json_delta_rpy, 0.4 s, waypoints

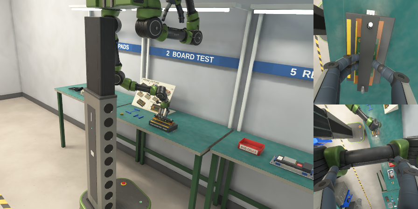R 266 -213 1619, 0 0 -100, 100 0 0, 126, tips 0 -75 146, 12 74 147, -12 74 147. L 422 -22 882, -2 0 -100, 98 22 -2, 25, tips 0 21 144, 12 -21 146, -12 -21 146. Base. Camera -719 -1320 1572, 60 73 -32, 79 -61 6

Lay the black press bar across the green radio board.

{"right": {"position": {"x": -0.1, "y": 0.2, "z": 0.0}}, "left": {"position": {"x": 0.3, "y": 0.4, "z": -2.3}, "rotation": {"roll": -0.1, "pitch": 0.0, "yaw": 0.0}, "grip": 0.21, "thumb": {"thumb_x": 0.0, "thumb_y": 1.9, "thumb_z": 0.1}, "index": {"index_x": 0.0, "index_y": -1.6, "index_z": 0.0}, "middle": {"middle_x": 0.0, "middle_y": -1.6, "middle_z": 0.0}}, "base": {"forward": -0.3, "left": 0.2, "turn_left": 0.0}}
